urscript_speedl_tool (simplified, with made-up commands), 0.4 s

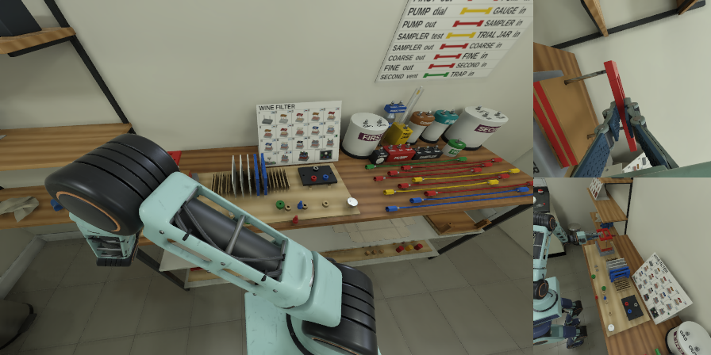R -403 443 445, -14 -1 99, 0 -100 -1, 10. Base. Camera 638, 0 73 69, 100 0 0

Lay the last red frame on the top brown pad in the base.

speedl(in_tool([-0.001, -0.052, 0.000, 0.01, 0.00, 0.00]), a=5)
rq_move(255)
set_base([0.000, 0.000, 0.000])
